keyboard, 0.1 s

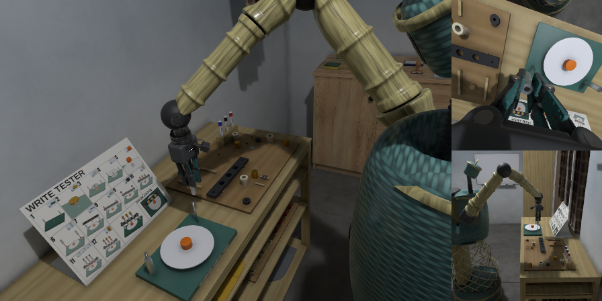R -193 600 821, 0 100 1, -52 0 -85, 15. Base. Camera 794, -7 53 85, 99 13 0

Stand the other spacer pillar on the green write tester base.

> a2 f1 s6 x15
